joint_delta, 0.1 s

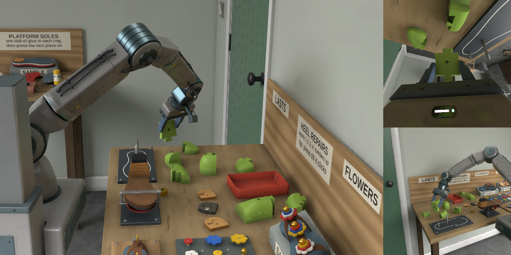R joints 80 48 45 92 4 44 -88, 525 -361 119, 48 31 -82, -60 80 -5, 57. Torso joints 485. Base. Camera -1253 -422 709, 95 -1 -32, 0 -100 2

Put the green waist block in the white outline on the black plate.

R357400370528424507679487 B500500500
